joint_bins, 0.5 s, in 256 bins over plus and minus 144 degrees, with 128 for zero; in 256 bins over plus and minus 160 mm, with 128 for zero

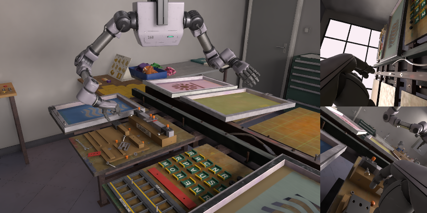R joints -20 45 106 95 -86 -97, 237 -322 84, -8 26 -96, -20 94 27, 35, tips 15 12 125, 24 81 126, 5 44 74, -11 40 66, -27 38 60. L joints -24 35 132 -11 -51 4, 427 413 282, 42 53 -74, -90 36 -26, 96, tips 15 12 123, 26 -105 124, 5 -106 125, -16 -106 122, -40 -102 103. Torso joints 707. Base. Camera 1589 -396 668, -90 23 -36, 25 97 0

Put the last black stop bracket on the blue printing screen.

130 123 124 123 125 127 95 128 128 128 128 128 128 128 128 128 128 128 128 128 128 128 128 128 128 128 128 128 255 128 128 128 128 128 128 128 128 128 128 128 128 128 128 128 128 128 128 128
